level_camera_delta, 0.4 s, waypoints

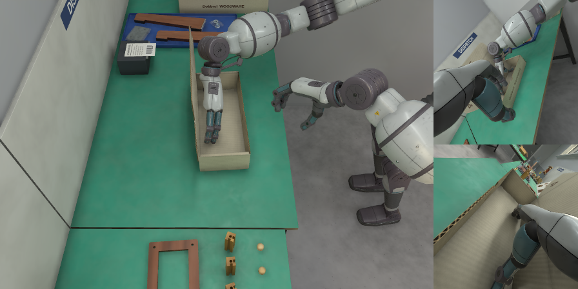R -29 993 839, -19 98 -3, 5 -2 -100, 119, tips 21 -45 130, 28 159 131, 6 161 131. L 221 805 703, -25 97 0, 69 17 -70, 69, tips 21 -13 153, 30 -103 155, 6 -102 154. Base. Camera 1790, 0 80 59, 100 0 0

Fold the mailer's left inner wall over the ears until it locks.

R469498485501503501500t500502501i500499501m500500501 L498502499501499499499t500501500i500501499m499500500 B500500500
